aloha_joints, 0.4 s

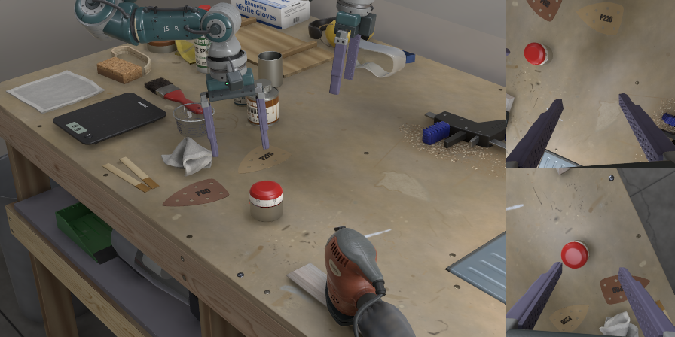R joints -18 54 -8 133 43 -88 -108, 215 -265 154, 12 2 -99, -55 -83 -9, 80. L joints 64 11 -84 107 -112 90 -59, 240 -35 219, -4 -14 -99, -47 87 -10, 80. Torso joints 806. Camera 1281 -1066 885, -68 53 -51, 63 78 -4
[1.123, 0.187, -1.464, 1.865, -1.953, 1.569, -1.024, 1.00, -0.322, 0.942, -0.134, 2.320, 0.746, -1.534, -1.893, 1.00, 0.806]

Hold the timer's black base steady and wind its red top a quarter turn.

[1.128, 0.187, -1.463, 1.869, -1.948, 1.572, -1.020, 1.00, -0.321, 0.945, -0.130, 2.326, 0.752, -1.539, -1.891, 1.00, 0.763]
